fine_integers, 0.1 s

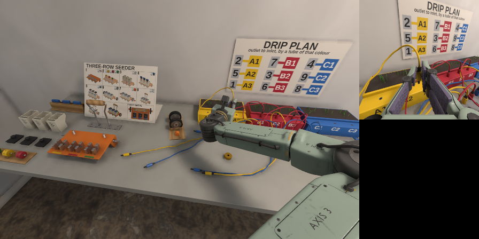R 886 -126 162, 91 -40 -9, -40 -92 1, 11. Base. Head 9 38. Camera 241 14 550, 78 12 -62, 16 -99 0
88643,-12563,16228,20890,-4206,19028,1121,0,0,0,1585,6645

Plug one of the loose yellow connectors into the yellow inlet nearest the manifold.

91150,-16212,13628,21261,-2919,19994,8,3,-2,0,1587,6646
